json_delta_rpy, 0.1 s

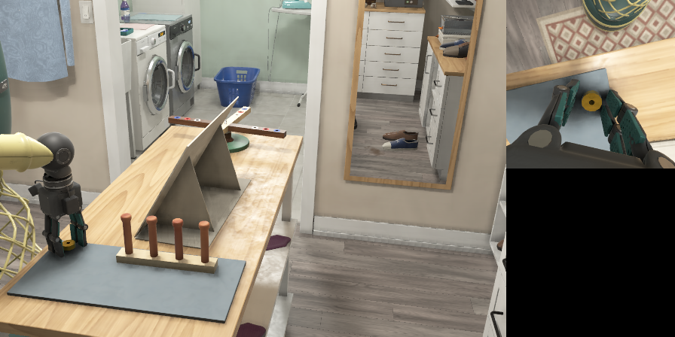R 472 -435 27, 1 0 -100, 65 76 1, 49. Camera 891 -1576 715, 2 92 -40, 100 -1 1

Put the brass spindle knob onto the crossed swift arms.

{"arm": {"position": {"x": -0.1, "y": 0.9, "z": 0.2}, "grip": 0.08}}
